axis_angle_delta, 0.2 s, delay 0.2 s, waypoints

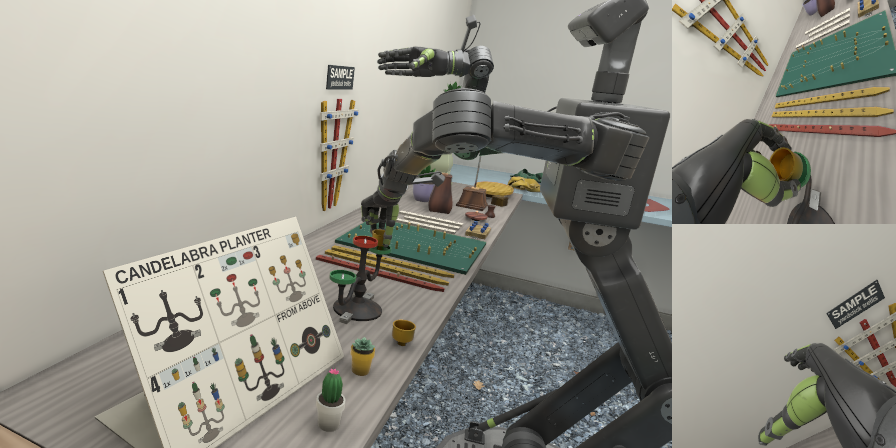R 505 -122 570, 62 75 -23, 78 -61 13, 96, tips 15 -12 123, 21 106 124, 4 106 125, -13 107 122, -28 104 102. L 464 52 151, -1 1 -100, -50 87 1, 39, tips 15 -17 124, 24 -71 125, 6 -71 125, -10 -41 57, -22 -41 52. Base. Camera 296 1258 545, 22 -93 -29, -96 -26 9

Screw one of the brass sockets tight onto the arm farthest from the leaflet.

right position: 0.0 0.0 0.0; rotation: -0.51 -0.86 0.10 0.1
left position: -0.1 0.1 0.0; rotation: 0.00 -0.01 -1.00 27.3; gripper: 2.5; thumb: 0.1 -2.7 -0.7; index: -0.2 1.2 -0.3; middle: 0.0 1.2 -0.4; ring: 0.0 -0.2 -0.1; little: 0.1 0.1 0.1
base: 0.0 0.0 0.0
